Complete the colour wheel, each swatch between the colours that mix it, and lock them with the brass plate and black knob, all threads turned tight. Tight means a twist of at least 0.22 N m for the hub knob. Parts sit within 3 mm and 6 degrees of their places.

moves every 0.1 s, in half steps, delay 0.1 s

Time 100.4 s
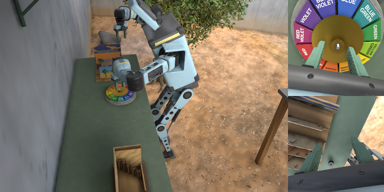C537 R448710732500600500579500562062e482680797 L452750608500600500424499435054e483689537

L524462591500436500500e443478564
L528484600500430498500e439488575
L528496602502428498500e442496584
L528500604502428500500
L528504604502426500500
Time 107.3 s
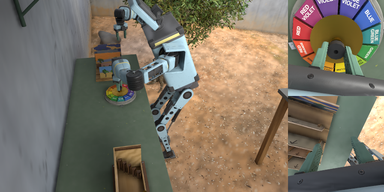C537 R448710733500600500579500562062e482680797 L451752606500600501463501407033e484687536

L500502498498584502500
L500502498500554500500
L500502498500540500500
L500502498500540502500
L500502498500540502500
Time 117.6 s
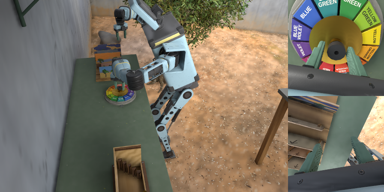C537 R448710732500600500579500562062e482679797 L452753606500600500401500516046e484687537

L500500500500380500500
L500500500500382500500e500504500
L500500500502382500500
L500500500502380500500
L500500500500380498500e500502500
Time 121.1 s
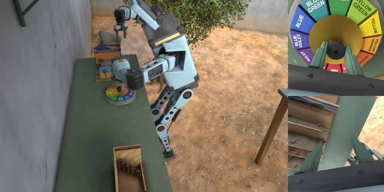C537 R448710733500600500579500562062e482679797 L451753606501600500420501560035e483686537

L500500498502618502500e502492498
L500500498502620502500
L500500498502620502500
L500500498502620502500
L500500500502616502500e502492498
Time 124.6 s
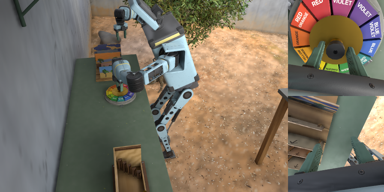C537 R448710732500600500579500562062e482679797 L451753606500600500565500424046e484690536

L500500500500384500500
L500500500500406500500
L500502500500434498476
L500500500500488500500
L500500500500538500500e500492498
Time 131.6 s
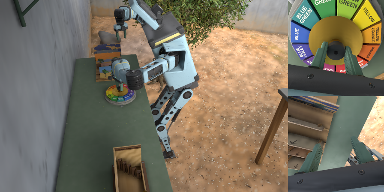C537 R448710732500600500579500562062e482679797 L451753606501600500438501578034e483686537

L502500500502552502500
L502500500502550502500
L502500498502550502500
L502500498502552502500
L502500498502552500500
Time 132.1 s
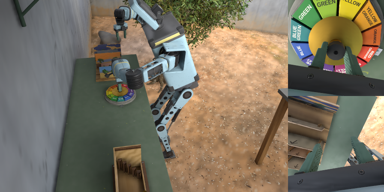C537 R448710732500600500579500562062e482679797 L451753606500600500480500598034e483685537

L502500498500550500500
L500500500500484500500
hold
hold
hold
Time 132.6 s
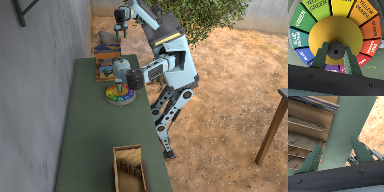C537 R448710732500600500579500562062e482679797 L452753606500600500493500600033e483686537

hold
L500500500500506500500
L498500500500512500500
L498500500500514500500
L498500500500514500500
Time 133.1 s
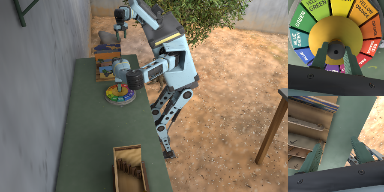C537 R448710732500600500579500562062e482679797 L452753606500600500496500600033e483686537

L500500500500510502500
hold
hold
hold
L498500500500508500500
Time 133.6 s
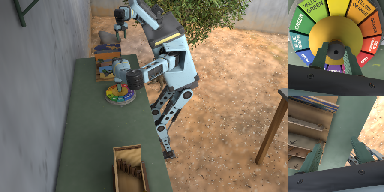C537 R448710732500600500579500562062e482679797 L452753606500600500503500600032e483686537

L498500500500512500500
L498500500500516500500
L500500500500516500500
hold
hold
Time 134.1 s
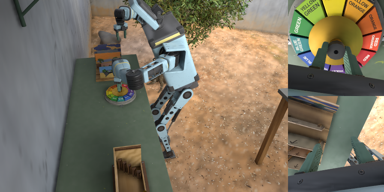C537 R448710732500600500579500562062e482679797 L452753606500600500512500599032e483686537

L498500500500504500518
hold
L500500500
hold
L500496500
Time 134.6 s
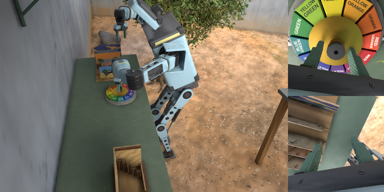C537 R448710732500600500579500562062e482679797 L451753606500600500514500599050e483686537

L500474498e502480498
L502452490e512468490
L506444452
L510452411
L515468383
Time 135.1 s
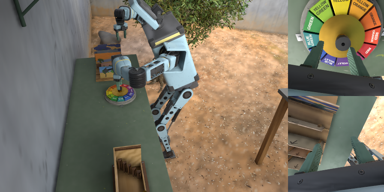C537 R448710733500600500579500562062e482679797 L452744599500600500514500599050e487681534

L517482373
L517488373
L517488373e604498458
L515482373
L514480379
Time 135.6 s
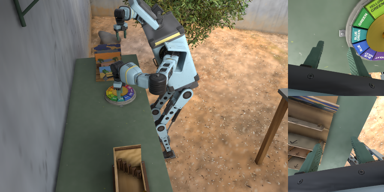C537 R448710732500600500579500562062e482679797 L457739566500600501514499599050e515681519

L512482403
L509486431498500502500
L504492464
hold
hold
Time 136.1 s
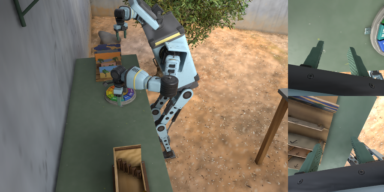C537 R448710732500600500579500562062e482679797 L459735546500600500514500599050e530682515

hold
hold
hold
hold
hold
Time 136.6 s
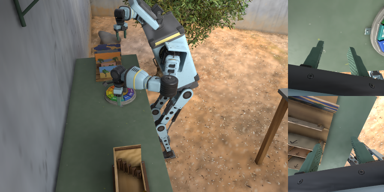C537 R448710732500600500579500562062e482679797 L459735547500600500514500599050e530682515

hold
hold
hold
hold
hold
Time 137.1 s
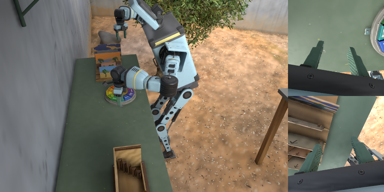C537 R448710732500600500579500562062e482679797 L459735547500600500514500599050e529682515

done
